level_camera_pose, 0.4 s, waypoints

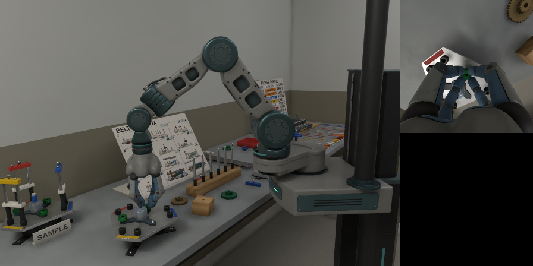R -180 406 888, 0 100 0, 87 0 -49, 18, tips 0 -19 157, 18 0 157, 0 18 157, -18 0 157. Base. Camera 492, -1 22 98, 100 4 0
R455601472500600500587500451018t500500500i500500500m500500500r500500500 B500500500

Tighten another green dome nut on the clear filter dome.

R455603472500600500581500441001t500505498i493500497m500494498r506500498 B500500499
